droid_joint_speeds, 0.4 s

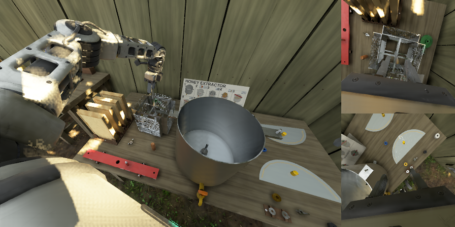R joints 96 71 -86 115 -98 92 -113, 433 -332 399, 23 -10 -97, -41 -91 0, 62. L joints 100 35 -125 57 -80 78 -64, 564 380 294, -4 26 -97, 99 12 -1, 40. Torso joints 472. Base. Head 26 46. Camera 112 35 666, 62 31 -72, 44 -90 0

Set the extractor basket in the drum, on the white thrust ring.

[0.00, 0.00, 0.00, 0.00, 0.00, 0.00, 0.00, 0.44, -0.18, -0.05, 0.00, -0.10, -0.02, -0.13, 0.01, 0.64, 0.000, 0.000, 0.000, 0.000, 0.00, 0.00]
